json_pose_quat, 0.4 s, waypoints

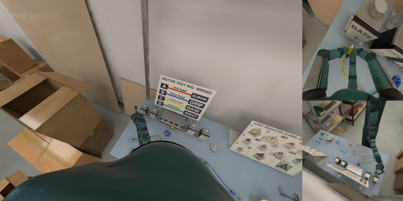R 497 234 53, 54 -6 -84, -13 -99 -1, 5, tips 0 -21 151, 6 4 154, -3 2 152. Base. Camera 100 21 918, 57 17 -81, 29 -96 0
{"arm": {"position": [0.497, 0.234, 0.053], "rotation": [0.014, 0.956, -0.062, 0.285], "gripper": 0.005, "thumb": [0.000, -0.021, 0.151], "index": [0.006, 0.004, 0.154], "middle": [-0.003, 0.002, 0.152]}, "base": [0.000, 0.000, 0.000]}

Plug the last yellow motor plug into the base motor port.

{"arm": {"position": [0.516, 0.231, 0.054], "gripper": 0.014, "thumb": [0.000, -0.009, 0.146], "index": [-0.017, -0.009, 0.137], "middle": [0.015, -0.009, 0.138]}}
